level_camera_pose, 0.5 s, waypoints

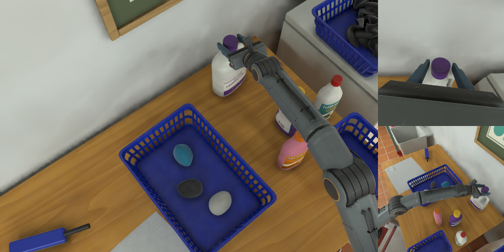R 68 1120 911, -38 45 81, 90 -1 43, 73. Camera 1393, -7 89 45, 100 8 0
R517780478462545581590499543073

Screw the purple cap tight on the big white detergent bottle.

R516780477426545550556499583073
